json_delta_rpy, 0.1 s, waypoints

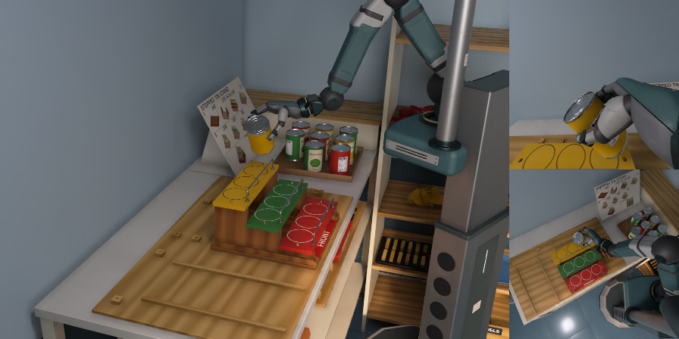R 393 459 317, 4 79 -62, 95 16 27, 66, tips 14 6 124, 21 87 125, 4 87 125. Base. Camera -896 1641 969, 68 -61 -41, -67 -75 1

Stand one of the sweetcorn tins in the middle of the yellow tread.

{"arm": {"position": {"x": -8.7, "y": 27.8, "z": 10.0}, "rotation": {"roll": 13.0, "pitch": 7.4, "yaw": -1.0}, "grip": 0.54, "thumb": {"thumb_x": 2.4, "thumb_y": 33.4, "thumb_z": -4.9}, "index": {"index_x": -0.9, "index_y": -21.7, "index_z": -2.2}, "middle": {"middle_x": 0.5, "middle_y": -13.9, "middle_z": -2.6}}, "base": {"forward": 0.3, "left": 0.0, "turn_left": 0.0}}
